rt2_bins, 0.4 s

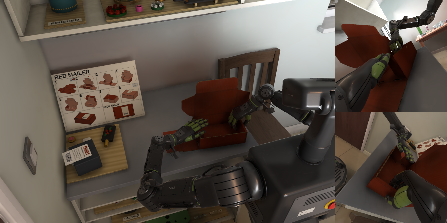R 497 -96 823, 0 0 -100, 13 99 0, 20, tips 15 31 123, 21 66 125, 4 66 125, -12 67 121, -28 67 109. L 511 123 786, 10 -63 -77, -31 72 -62, 29, tips 50 -105 75, 27 -144 97, 4 -154 102, -17 -145 98, -40 -122 85. Base. Camera -335 487 1794, 72 -19 -66, -29 -96 -3

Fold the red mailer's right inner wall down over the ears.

0 128 128 128 128 128 128 246 128 134 126 127 124 127 128 125 128 128 126 128 128 125 128 128 128 128 128 128 128 178 128 128 128 128 128 128 128 128 128 128 128 128 128 128 129 128 128 128
